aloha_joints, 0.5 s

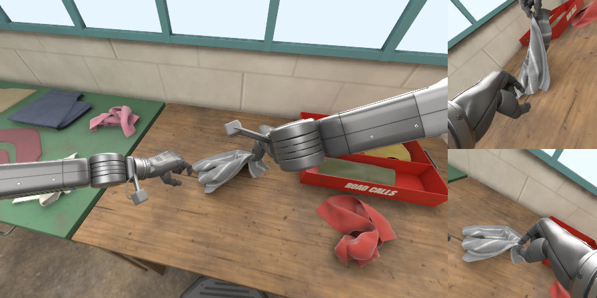R joints 118 30 -118 130 -127 70 -57, 422 -54 982, 10 20 -97, 99 -15 7, 0, tips 13 39 123, 16 53 125, 6 45 63, -10 43 56, -22 42 51. L joints 86 68 -111 124 40 -19 43, 406 159 871, 14 -25 -96, -70 66 -28, 15, tips 15 -26 124, 15 -68 126, 6 -44 74, -10 -40 66, -21 -39 59. Torso joints 288. Base. Head 4 46. Camera 93 7 1376, 66 5 -75, 7 -100 0
[1.493, 1.190, -1.944, 2.169, 0.703, -0.325, 0.744, 0.16, 0.015, -0.026, 0.124, 0.015, -0.068, 0.126, 0.006, -0.044, 0.074, -0.010, -0.040, 0.066, -0.021, -0.039, 0.059, 2.060, 0.521, -2.054, 2.268, -2.219, 1.219, -0.989, 0.00, 0.013, 0.039, 0.123, 0.016, 0.053, 0.125, 0.006, 0.045, 0.063, -0.010, 0.043, 0.056, -0.022, 0.042, 0.051, 0.288, 0.000, 0.000, 0.000, 0.070, 0.804]

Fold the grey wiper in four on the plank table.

[1.406, 1.233, -1.902, 2.163, 0.606, -0.227, 0.758, 0.19, 0.015, -0.024, 0.124, 0.015, -0.072, 0.126, 0.006, -0.044, 0.074, -0.010, -0.040, 0.066, -0.021, -0.039, 0.059, 2.119, 0.530, -1.999, 2.223, -2.060, 1.141, -1.069, 0.00, 0.017, 0.058, 0.115, 0.020, 0.034, 0.117, 0.006, 0.045, 0.063, -0.010, 0.043, 0.056, -0.021, 0.042, 0.051, 0.288, 0.000, 0.000, 0.000, 0.072, 0.804]
